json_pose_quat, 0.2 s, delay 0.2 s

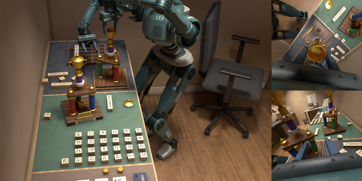R 436 -178 172, 31 91 -27, 95 -32 -1, 54. L 377 -61 337, 0 -1 -100, 100 -7 0, 58. Base. Camera 1368 1315 1202, -52 -60 -60, -77 63 4
{"right": {"position": [0.436, -0.178, 0.172], "rotation": [0.356, -0.648, -0.463, -0.490], "gripper": 0.054}, "left": {"position": [0.377, -0.061, 0.337], "rotation": [0.002, 0.732, 0.681, -0.003], "gripper": 0.058}, "base": [0.000, 0.000, 0.000]}

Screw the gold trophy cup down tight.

{"left": {"position": [0.377, -0.061, 0.339], "rotation": [0.002, 0.733, 0.681, -0.003], "gripper": 0.055}}
